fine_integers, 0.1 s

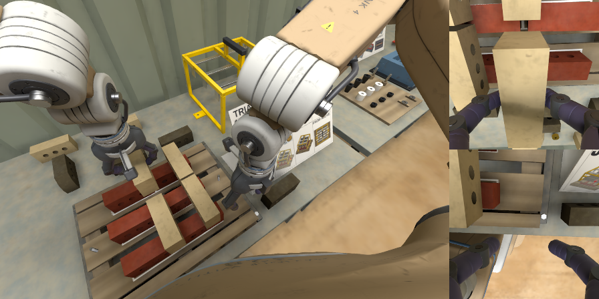R 239 -128 191, 1 0 -100, 27 -96 1, 52, tips 0 -35 146, 0 34 146. L 388 102 216, 18 5 -98, -26 96 0, 33, tips 0 24 145, 0 -25 146. Base. Camera 88 -23 612, 57 -19 -80, -31 -95 0
23880,-12798,19090,31081,4205,108,5229,0,-3467,14637,0,3422,14620,38765,10151,21576,-3921,29243,367,3287,0,2414,14534,0,-2533,14595,0,0,0

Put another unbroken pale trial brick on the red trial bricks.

23897,-12790,19083,31071,4200,101,5266,0,-3465,14642,0,3485,14622,38757,10286,18037,-3917,29237,367,1799,0,-739,13053,0,1881,12199,0,2,2
